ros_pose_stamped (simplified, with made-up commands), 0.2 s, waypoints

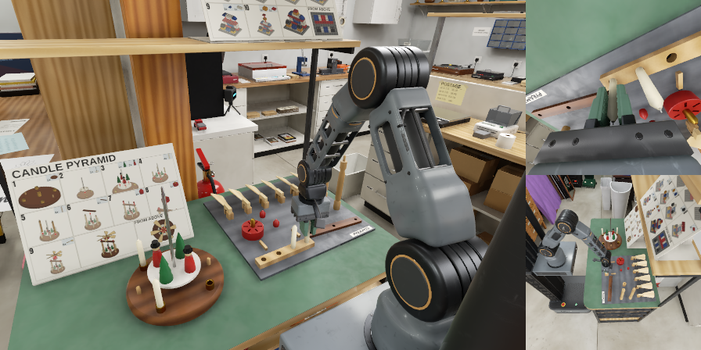R 454 -66 75, 0 0 -100, 21 98 0, 13. Base. Camera -103 389 622, 78 -42 -47, -47 -88 2
pose: {position: {x: 0.4541, y: -0.0659, z: 0.0746}, orientation: {x: 0.106, y: 0.994, z: -0.001, w: 0.001}}
gripper: {position: 0.0133}
base: {forward: 0.0000, left: 0.0000, turn_left: 0.000}

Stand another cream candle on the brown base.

pose: {position: {x: 0.4535, y: -0.0659, z: 0.0892}, orientation: {x: 0.106, y: 0.994, z: -0.001, w: 0.001}}
gripper: {position: 0.0091}
base: {forward: 0.0003, left: 0.0000, turn_left: 0.000}
